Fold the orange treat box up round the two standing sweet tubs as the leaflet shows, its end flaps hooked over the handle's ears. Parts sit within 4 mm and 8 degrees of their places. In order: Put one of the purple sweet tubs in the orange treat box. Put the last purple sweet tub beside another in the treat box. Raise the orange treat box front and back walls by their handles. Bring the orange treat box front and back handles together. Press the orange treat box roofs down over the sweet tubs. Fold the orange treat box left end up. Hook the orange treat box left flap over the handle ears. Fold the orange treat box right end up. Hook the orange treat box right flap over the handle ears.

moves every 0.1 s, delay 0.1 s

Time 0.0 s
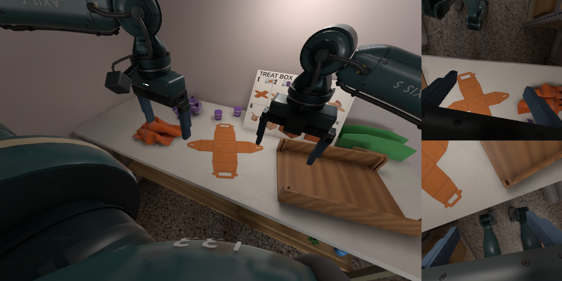C542 R545567316499600500583500445110e598529264 L476556326501600500416501555110e404496303

hold
B502502499
B508507498
B516514496
B524521494
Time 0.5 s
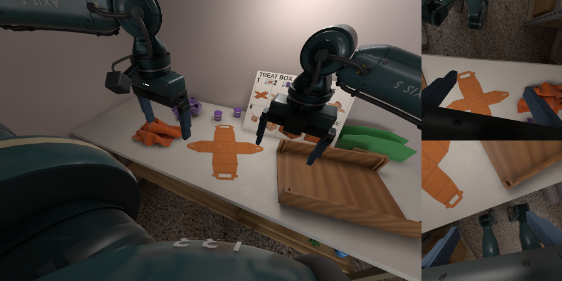C542 R545567316499600500583501445110e598529264 L476555326501600501416500555110e404496303

B530527492
B534531490
B537533489
B538533489
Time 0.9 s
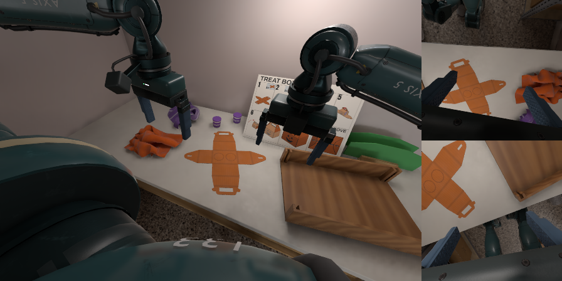C542 R545567316499600500583500445110e598529262 L476556326501600501416500555110e404496300

B537532490
B534530491
B529526492
B523521493
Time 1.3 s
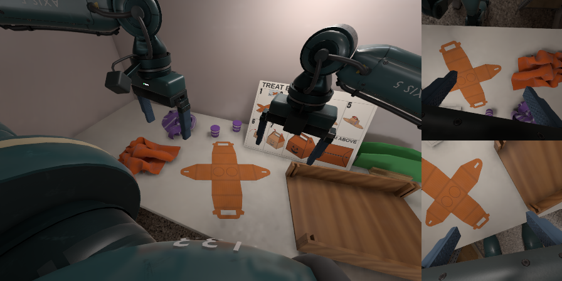C542 R545567316499600500583500445110e598529262 L476556326501600500416501555110e404496301

B516514495
B508507498
hold
hold
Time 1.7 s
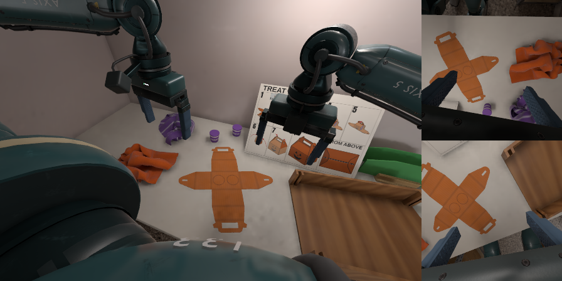C542 R545567316499600500583500445110e598529264 L476556326501600500416501555110e404496303

hold
hold
hold
hold
L500499502500498499500
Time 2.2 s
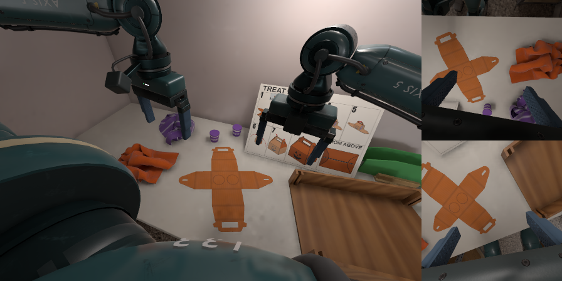C542 R545567316499600500583500445110e598529264 L476556326501600500416501555110e404496303

L499499506500494497500
L499498510499490495500
L498498514498487493500
L497497518498484491500e488515497
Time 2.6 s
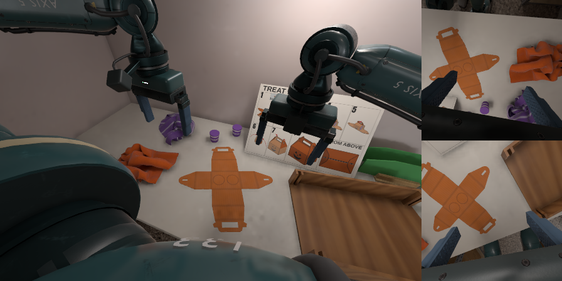C542 R545567316499600500583500445110e598529264 L476555328505600500412504548110e402498303

L496498521497480489500e487517496
L496499523496478488500
L495501526494476487500
L494503529492474486500e487530502
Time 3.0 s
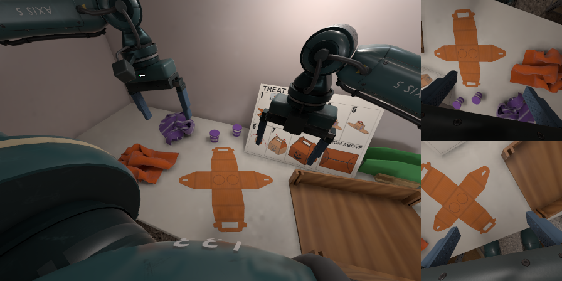C542 R545567316499600500583500445110e598529264 L474554337521598499404521521110e396506302

L495506531491473486500e489533504
L497510533489472486500e493536508
L499514533487473487500e496536510
L502518533485474487500e500534512
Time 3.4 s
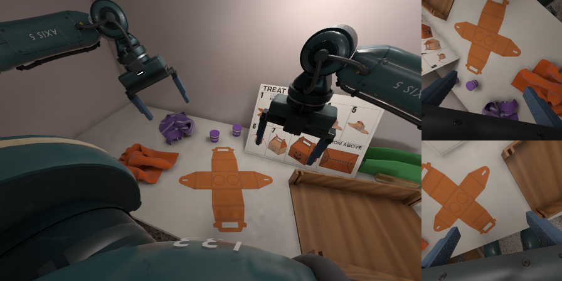C542 R545567316499600500583500445110e598529264 L472557350542591498411541478110e392520304

L507522532483475488500e504533515
L513525531482476490500e510534519
L518526529482477493500e513532522
L522527527482480495500e518530524
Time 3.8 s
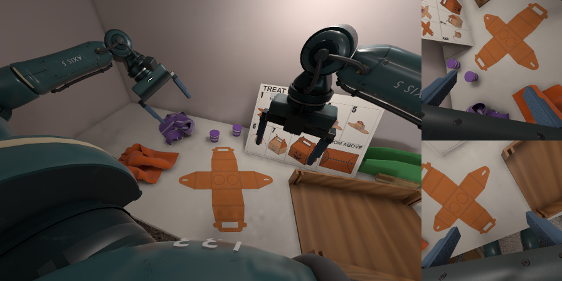C542 R545567316499600500583500445110e598529264 L475566364559581495435544437110e394535311

L527526526483482496500e522521525
L531525524484483499500e525514525
L532523521485484501500e527508525
L532521520487486503500e528505523
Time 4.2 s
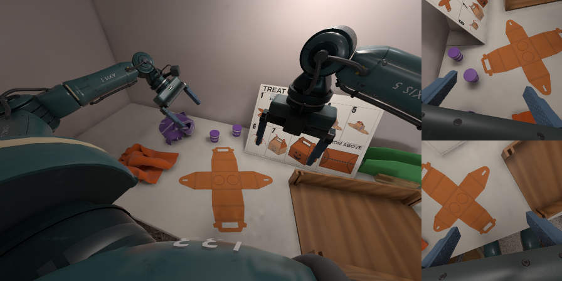C542 R545567316500600500583500445110e598529264 L486578375565575492459526413110e404546322

L530517519489487505500e529500522
L528513518491487506500e528494520
L526510517493488506500e527493517
L523507517495489507500e526490515
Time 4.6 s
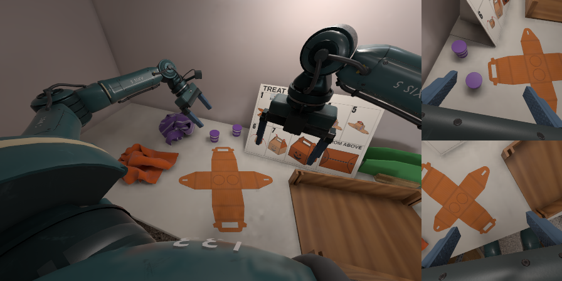C542 R545567316500600500583500445110e598529264 L499585384562578491476507403110e416545332

L519504516497490507500e523488512
L515500515499491506500e520488510
L511499513500492506500e516488507
L509499512500493505500e515491506
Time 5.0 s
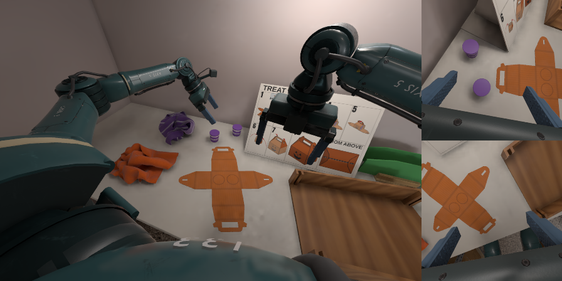C542 R545567316499600500583500445110e598529264 L508587391555583495491500400110e427541337

L507498510500494504500e512493505
L504498507501496503500e508494502
L502498504501498501500e505495502
hold
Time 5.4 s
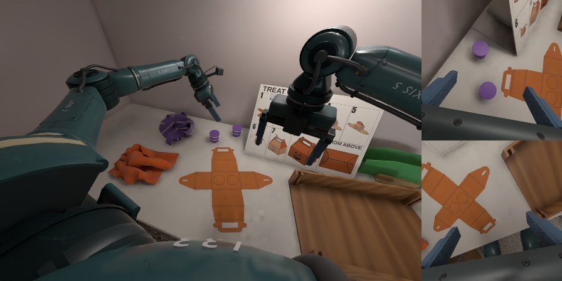C542 R545567316499600500583500445110e598529264 L511587395550586500500500400110e432538339

hold
hold
hold
hold
L500510500500499500462
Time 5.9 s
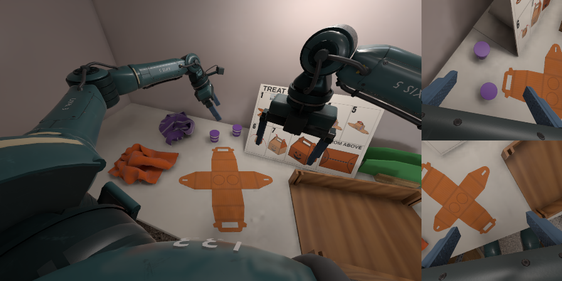C542 R545567316499600500583500445110e598529264 L511586395550586500500500400110e433537340

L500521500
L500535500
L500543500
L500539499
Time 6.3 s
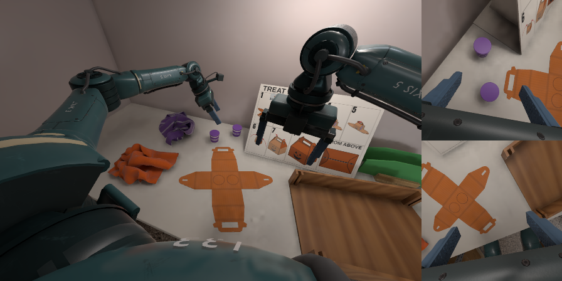C542 R545567316499600500583500445110e598529264 L511595395550586501501500400091e433540340

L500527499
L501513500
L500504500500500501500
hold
